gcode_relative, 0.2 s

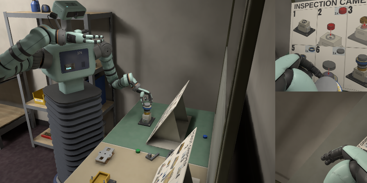R 492 -92 1462, -10 99 5, 97 11 -22, 81, tips 13 -10 103, 18 89 104, 3 90 105. L 399 311 981, 54 -29 -79, -44 -90 3, 22, tips 13 -14 105, 12 -62 105, 6 -37 56. Base. Camera 1325 -565 1589, -70 60 -38, 65 76 0

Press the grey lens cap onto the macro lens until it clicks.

T2 G91 G1 X0.0 Y0.0 Z0.0 A0.0 B0.0 C0.0 S26.5
T2 M100 (thumb) -0.7 8.9 0.8
T2 M100 (index) -0.6 -7.5 0.9
